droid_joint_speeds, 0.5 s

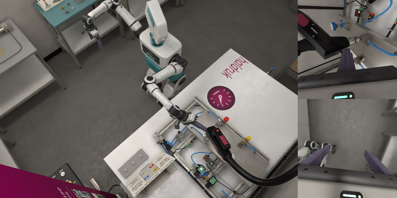R joints -6 124 20 93 -55 98 -167, 379 -443 262, 0 0 -100, 0 -100 0, 128. L joints 103 -7 81 90 42 51 -49, 302 710 288, -38 77 -51, 22 -46 -86, 0. Torso joints 316. Base. Camera 836 865 1740, -26 -36 -90, -74 67 -6

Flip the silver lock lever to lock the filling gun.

[0.00, 0.00, 0.00, 0.00, 0.00, 0.00, 0.00, 0.00, -0.02, -0.13, -0.07, -0.06, -0.06, 0.18, 0.10, 1.00, 0.000, 0.000, 0.000, 0.002]
